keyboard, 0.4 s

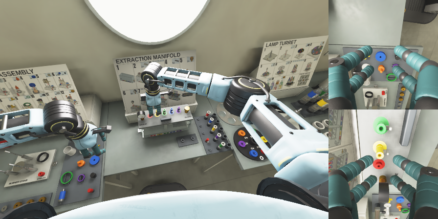R -56 525 358, -6 100 -5, 27 -3 -96, 29, tips 19 -22 131, 19 23 131, -19 19 130, -19 -19 131. L -265 497 168, 0 100 0, 21 0 -98, 32, tips 19 24 131, 19 -24 131, -19 -24 131, -19 23 131. Base. Head -5 55. Camera 717, 0 82 57, 100 0 0

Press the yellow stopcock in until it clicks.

R> d1 r2 x1 middle 0 1 1 ring 0 -1 0 L> x1
